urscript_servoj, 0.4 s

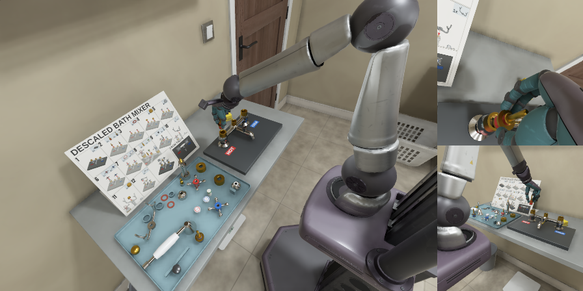R joints 14 19 22 105 -50 33 67, 570 -4 981, 0 0 -100, 90 -43 0, 22, tips 15 28 124, 24 64 125, 6 65 125, -10 43 56, -22 41 51. Torso joints 632. Base. Camera 121 470 1504, 50 -50 -71, -76 -65 -9
servoj([0.2432, 0.3356, 0.3832, 1.8341, -0.8667, 0.5814, 1.1766])
rq_move(198)
set_thumb([0.015, 0.028, 0.124])
set_index([0.024, 0.064, 0.125])
set_middle([0.006, 0.065, 0.125])
set_ring([-0.010, 0.043, 0.056])
set_little([-0.022, 0.041, 0.051])
set_torso([0.632])
set_base([0.000, 0.000, 0.0000])

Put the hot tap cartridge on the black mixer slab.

servoj([0.2465, 0.3749, 0.3511, 1.8256, -0.9021, 0.5387, 1.1868])
rq_move(237)
set_thumb([0.016, 0.041, 0.120])
set_index([0.023, 0.057, 0.123])
set_middle([0.006, 0.059, 0.123])
set_little([-0.021, 0.041, 0.052])
set_base([0.000, 0.000, 0.0001])
